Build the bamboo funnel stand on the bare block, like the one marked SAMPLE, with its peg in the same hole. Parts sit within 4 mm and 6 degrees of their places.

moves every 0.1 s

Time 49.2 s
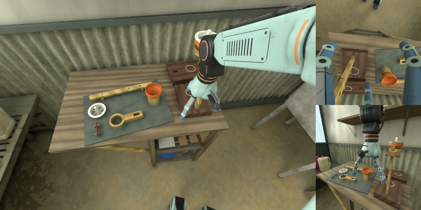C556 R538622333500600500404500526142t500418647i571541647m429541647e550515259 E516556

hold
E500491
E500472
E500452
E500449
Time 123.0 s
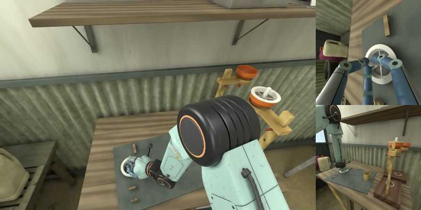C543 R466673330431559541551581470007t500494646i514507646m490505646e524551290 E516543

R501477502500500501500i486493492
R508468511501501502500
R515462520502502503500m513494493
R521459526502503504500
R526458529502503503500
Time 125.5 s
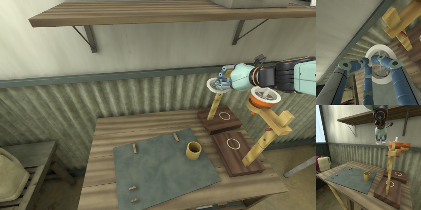C543 R567583379469555577530583453007t500493646i514507646m490505646e562519253 E516543

R551481514498514501500
R552482515498515502500
R552485515498516503500
R551487515499517503500
R546491515499516504500
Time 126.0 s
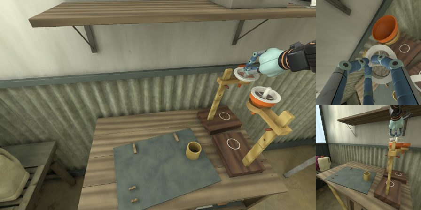C543 R596574388489558581512582443007t500493646i514507646m490505646e568522259 E516543

R538494514500513504500
R529497511500510503500
R521499508500508502500
R511500504
R503500501
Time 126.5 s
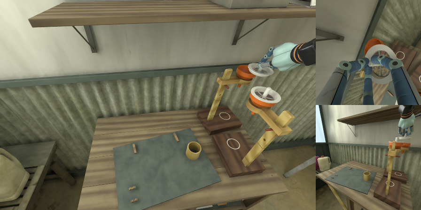C543 R611573393500558581498581442007t500493646i514507646m490505646e572526264 E516543

hold
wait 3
R499500500
hold
hold
hold
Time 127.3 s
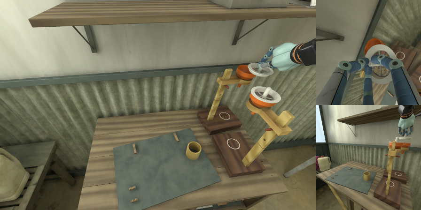C543 R611573393500558582498582442007t500493646i514507646m490505646e572526264 E516543

R500502520499500500500
R500504539
R500509545
R499511538500501500500
R499513522
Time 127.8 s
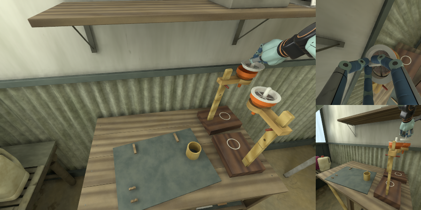C543 R611576410500559580497580441007t500493646i514507646m490505646e576539279 E516543

R499514508
R500513501t501507496i484494491m514496493
R500513500
R500509500
R500505500
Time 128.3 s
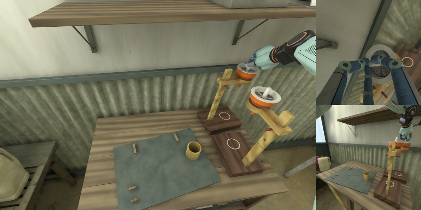C543 R610583412500559581497581441007t500493645i514507646m490505646e576541281 E516543

R500503500
R500501500
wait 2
Rt500503498i492497496m507498496
Rt500499500i499500500m501500500
Rt500498500i502501500m498501500
Rt500496500i503502500m497502500
Rt500486500i509506500m491506500
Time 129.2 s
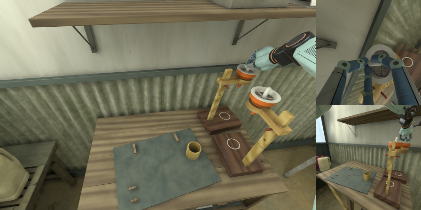C543 R610583412500559581497581441011t500491646i516508646m487506646e576541281 E516543

Rt500479501i517511500m483511500
Rt500482501i513508500m487508500
Ri505503500
Rt500496500i499499500
hold
